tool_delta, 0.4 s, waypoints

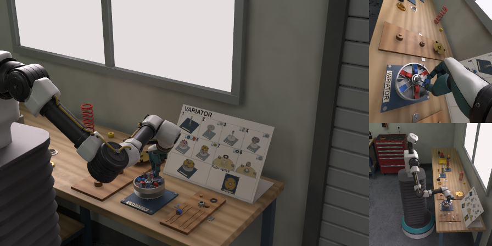R -109 912 1665, 0 100 0, -40 0 92, 2, tips 15 34 124, 16 56 126, 6 45 63, -10 43 56, -22 42 51. Base. Camera 1028, 0 40 92, 100 0 0

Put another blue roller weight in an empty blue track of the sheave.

R501500523500500500498t501511497i502489496m500500500r500500500l500500500 B500500500
